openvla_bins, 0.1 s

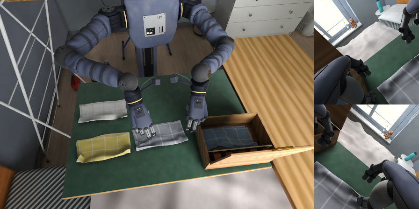R -34 105 748, 12 60 79, 33 73 -60, 38, tips 15 20 124, 24 73 125, 6 74 126, -10 41 66, -22 39 59. L 132 80 765, -11 63 77, -1 -78 63, 38, tips 15 -20 124, 24 -73 125, 6 -73 125, -10 -40 66, -21 -39 59. Base. Camera 799, 0 -58 -82

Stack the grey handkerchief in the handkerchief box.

123 132 133 129 128 130 102 128 128 128 128 128 128 128 128 128 128 128 128 128 128 128 123 132 133 130 128 127 100 128 128 128 128 128 128 128 128 128 128 128 128 128 128 128 128 128 128
